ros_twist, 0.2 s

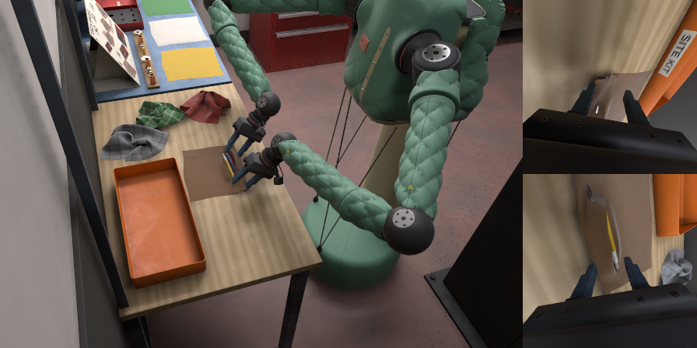R 634 19 885, 61 13 -78, 79 0 62, 50. L 650 175 884, 61 -14 -78, 79 0 62, 50. Base. Camera 967 1176 2011, -25 -65 -72, -95 31 5

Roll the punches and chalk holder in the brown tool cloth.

right_twist: {linear: {x: 0.011, y: -0.003, z: -0.001}, angular: {x: 0.00, y: 0.00, z: 0.00}}
right_gripper: {position: 0.050}
left_twist: {linear: {x: 0.012, y: 0.002, z: -0.002}, angular: {x: 0.00, y: 0.00, z: 0.00}}
left_gripper: {position: 0.050}
cmd_vel: {linear: {x: 0.000, y: 0.000}, angular: {z: 0.00}}
